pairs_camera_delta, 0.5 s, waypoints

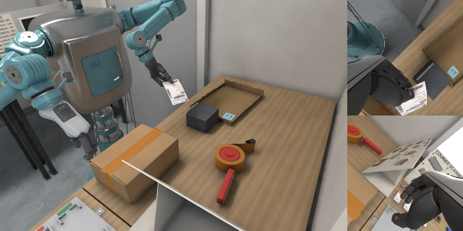R -236 86 566, -4 77 64, 81 40 -42, 35, tips 15 22 124, 21 72 125, 4 71 126. L -14 -144 944, 78 62 -9, 25 -43 -87, 0, tips 15 -38 124, 21 -49 125, 4 -49 124. Base. Camera 645, -6 -82 -57

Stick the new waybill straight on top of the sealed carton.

R: position x=+40 y=-17 z=+41 rotation rx=+5.9 ry=+8.9 rz=-10.5 grip=-1 thumb thumb_x=+0 thumb_y=+0 thumb_z=+0 | L: position x=-57 y=+59 z=-117 rotation rx=-2.8 ry=+26.7 rz=+25.4 thumb thumb_x=+1 thumb_y=-12 thumb_z=-4 index index_x=-1 index_y=+8 index_z=-3 middle middle_x=+1 middle_y=+4 middle_z=-2
